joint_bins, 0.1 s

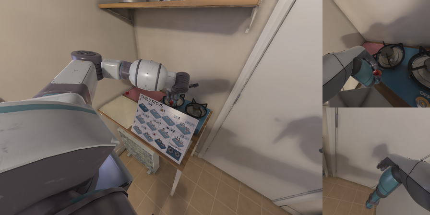R joints 87 64 -81 115 -126 68 -124, 672 -287 246, 0 0 -100, 100 0 0, 119, tips 21 -14 152, 30 130 154, 6 130 154. L joints 96 69 -100 119 50 -97 118, 584 429 195, 1 0 -100, -40 -92 0, 22, tips 21 -38 153, 30 -79 154, 6 -81 154. Torso joints 561. Base. Head 45 42. Camera 97 59 688, 53 53 -67, 71 -71 0

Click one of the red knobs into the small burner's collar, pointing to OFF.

128 128 128 128 128 128 128 255 128 128 128 128 128 128 128 128 128 127 116 131 123 136 117 146 15 128 128 128 128 128 128 128 128 128 128 128 128 128 128 128
